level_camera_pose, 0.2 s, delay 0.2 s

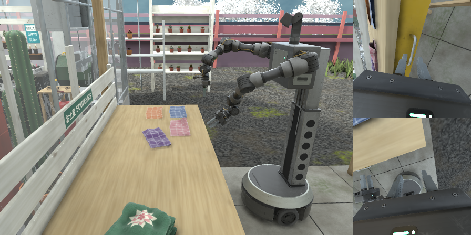R 234 570 2045, 0 100 0, 5 0 100, 49. L 254 734 1768, -82 57 -3, 57 82 2, 26. Base. Camera 1486, 0 36 93, 100 0 0
R559642761500600500505500600049 L564683692418557497557582502026 B500500500

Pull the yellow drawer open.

R558642761500600500505500600049 L562684692418557497557582502026
